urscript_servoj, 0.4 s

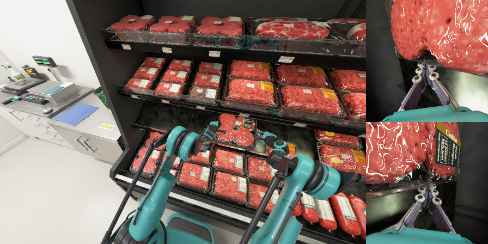R joints 22 55 136 53 44 -132, 829 -347 1066, 87 25 -42, 47 -22 85, 0. L joints -17 52 140 -16 26 -61, 828 -40 1068, 89 -15 -43, -45 -13 -88, 0. Torso joints 266. Camera 59 20 1778, 69 21 -70, 28 -96 0
servoj([0.3839, 0.9599, 2.3816, 0.9277, 0.7701, -2.3066]) # right
rq_move(255) # right
servoj([-0.3033, 0.9102, 2.4350, -0.2742, 0.4568, -1.0579]) # left
rq_move(255) # left
set_torso([0.266])

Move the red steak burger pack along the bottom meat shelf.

servoj([0.3774, 1.0378, 2.4086, 0.9231, 0.7696, -2.2977]) # right
servoj([-0.3180, 0.9934, 2.4591, -0.2830, 0.4540, -1.0419]) # left
